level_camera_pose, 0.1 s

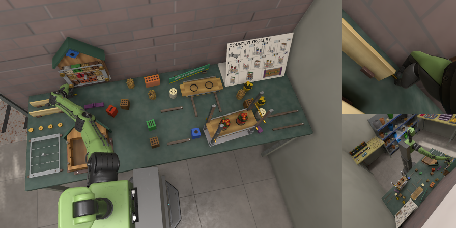R -669 1365 711, 19 97 14, -27 -9 96, 2, tips 13 34 125, 16 58 125, 6 44 74, -10 40 66. Base. Camera 1381, -1 92 38, 100 1 0
R333841428519597514473491596002t500500500i500500500m500500500r500500500 B500500500

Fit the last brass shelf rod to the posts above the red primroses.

R333842428519597514473491596000t503511497i502492497m500500497r500500497
